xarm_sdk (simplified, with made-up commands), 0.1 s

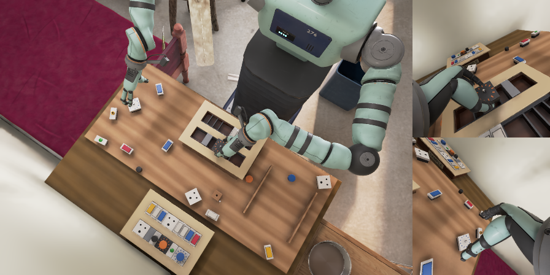R 508 -351 173, 0 0 -100, 100 0 0, 81, tips 13 -10 103, 18 89 104, 3 90 105. L 498 -22 102, 1 -41 -91, -100 -1 0, 26, tips 12 -12 104, 12 -64 106, 5 -38 53. Base. Camera 708 57 1107, -20 -14 -97, -55 83 0
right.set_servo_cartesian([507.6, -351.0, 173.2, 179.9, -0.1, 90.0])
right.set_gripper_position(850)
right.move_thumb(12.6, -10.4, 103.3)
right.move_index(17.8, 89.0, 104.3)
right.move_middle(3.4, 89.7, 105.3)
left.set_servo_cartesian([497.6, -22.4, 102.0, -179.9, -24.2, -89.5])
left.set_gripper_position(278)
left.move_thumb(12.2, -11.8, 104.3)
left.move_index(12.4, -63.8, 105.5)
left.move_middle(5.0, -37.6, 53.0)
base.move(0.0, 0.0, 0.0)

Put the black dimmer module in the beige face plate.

right.set_servo_cartesian([507.8, -351.1, 173.1, 179.9, 0.0, 90.0])
right.move_thumb(12.6, -10.3, 103.3)
left.set_servo_cartesian([495.0, -20.2, 98.4, -180.3, -24.0, -89.4])
left.set_gripper_position(115)
left.move_thumb(12.7, -24.6, 102.5)
left.move_index(13.8, -50.2, 102.8)
left.move_middle(5.0, -37.1, 53.6)
base.move(0.0, 0.1, 0.0)
